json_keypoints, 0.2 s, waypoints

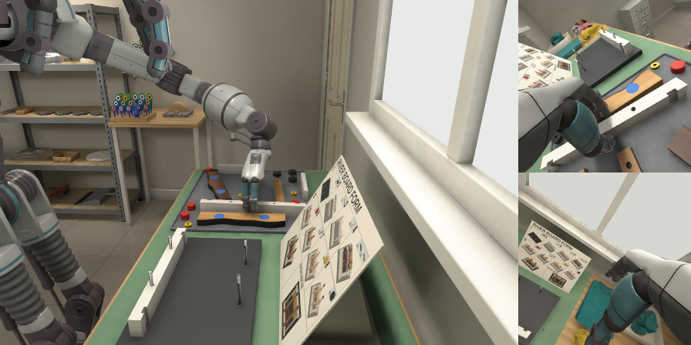R 498 -461 533, 0 0 -100, 100 0 0, 119, tips 21 -14 152, 30 130 154, 6 130 155. L 620 186 46, 0 1 -100, 6 100 1, 36, tips 22 -30 153, 34 -86 155, 9 -86 155. Base. Camera 699 -873 561, -5 93 -36, 100 5 -1
{"right": {"points": [497.6, -461.3, 652.7, 428.2, -461.2, 532.6, 567.2, -461.3, 532.8], "thumb": [21.3, -13.6, 151.9], "index": [29.9, 129.6, 153.6], "middle": [5.7, 130.3, 154.5]}, "left": {"points": [619.5, 184.7, 165.6, 621.5, 213.3, 45.8, 618.3, 157.7, 45.4], "thumb": [21.6, -30.3, 153.0], "index": [34.1, -86.3, 154.7], "middle": [9.3, -86.4, 154.8]}, "base": [0.0, 0.0, 0.000]}

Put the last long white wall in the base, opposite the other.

{"right": {"points": [497.6, -461.5, 652.3, 428.1, -461.3, 532.3, 567.1, -461.5, 532.4], "thumb": [21.2, -13.5, 151.9]}, "left": {"points": [618.9, 184.5, 165.5, 620.9, 212.0, 45.7, 617.8, 158.7, 45.3], "thumb": [21.6, -31.3, 153.0], "index": [34.1, -84.3, 154.7], "middle": [9.3, -83.4, 154.8]}, "base": [-0.1, 0.1, 0.000]}
